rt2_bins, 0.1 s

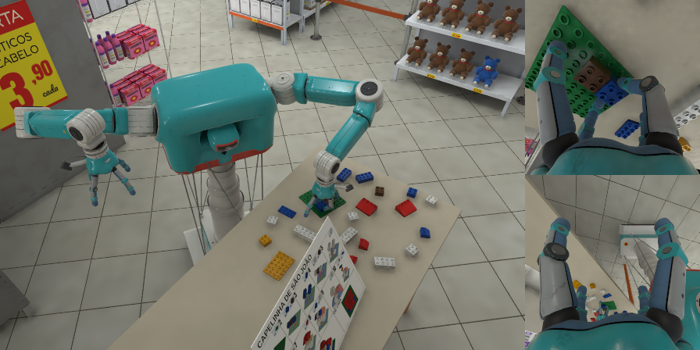R 326 -394 326, 0 0 -100, -70 71 0, 126, tips 0 -73 123, 72 0 123, 0 72 123, -72 0 123. L 407 269 24, -1 1 -100, 97 23 -1, 25, tips 0 17 122, 76 0 122, 0 -21 122, -76 0 122. Base. Camera 1241 -261 1137, -67 24 -70, 37 93 -3

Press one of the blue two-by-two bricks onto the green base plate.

0 128 128 128 128 128 128 0 128 128 128 128 128 128 128 128 128 128 128 128 127 129 125 128 128 128 236 128 128 128 128 128 128 128 128 128 128 128 128 128 128 128
